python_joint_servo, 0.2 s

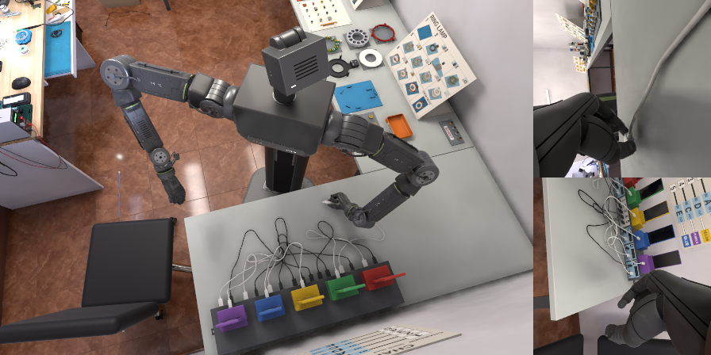R joints 2 101 -54 128 143 7 -113, 336 -340 966, 39 -18 -90, 42 91 0, 15, tips 13 20 105, 13 59 105, 6 37 62, -8 34 55, -18 33 50. L joints -20 64 -41 98 -76 65 -12, 109 257 799, 10 -70 -71, 99 14 1, 3, tips 13 -28 104, 13 -49 105, 6 -36 57, -8 -34 51, -18 -33 47. Torso joints 857. Base. Camera 585 119 2103, -36 -12 -93, -30 95 -1
right.servo_j([0.030, 1.768, -0.949, 2.235, 2.499, 0.116, -1.976])
right.gripper.move(0.015)
right.move_thumb(0.013, 0.020, 0.105)
right.move_index(0.013, 0.059, 0.105)
right.move_middle(0.006, 0.037, 0.062)
right.move_ring(-0.008, 0.034, 0.055)
right.move_little(-0.018, 0.033, 0.050)
left.servo_j([-0.354, 1.118, -0.713, 1.706, -1.334, 1.136, -0.217])
left.gripper.move(0.003)
left.move_thumb(0.013, -0.028, 0.104)
left.move_index(0.013, -0.049, 0.105)
left.move_middle(0.006, -0.036, 0.057)
left.move_ring(-0.008, -0.034, 0.051)
left.move_little(-0.018, -0.033, 0.047)
torso.move(0.857)
base.move(0.000, 0.000, 0.000)

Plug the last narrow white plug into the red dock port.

right.move_middle(0.006, 0.036, 0.061)
right.move_little(-0.018, 0.033, 0.049)
left.servo_j([-0.460, 1.243, -0.635, 1.790, -1.165, 1.034, -0.219])
left.gripper.move(0.000)
left.move_thumb(0.014, -0.034, 0.103)
left.move_index(0.014, -0.044, 0.104)
left.move_middle(0.006, -0.036, 0.056)
left.move_little(-0.017, -0.033, 0.046)
